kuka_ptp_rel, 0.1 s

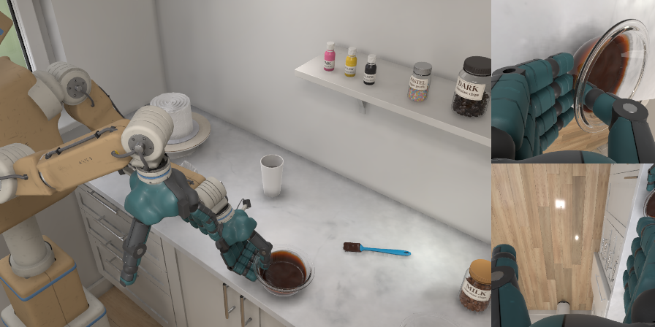R joints 99 -4 28 21 -117 -57, 635 69 469, 0 0 -100, 0 100 0, 156, tips 0 -96 181, 43 93 184, 14 93 184, -14 93 184, -43 93 184. L joints 6 26 99 12 -73 -154, 555 428 61, 51 18 -84, 79 28 54, 0, tips 0 15 180, 43 -10 183, 14 -10 183, -14 -10 183, -43 -10 183. Torso joints 721. Camera 1253 -347 1207, -55 58 -60, 74 67 -3

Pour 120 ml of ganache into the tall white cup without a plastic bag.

L: PTP_REL {A1 -1.59, A2 0.16, A3 1.71, A4 -1.19, A5 2.21, A6 0.85}
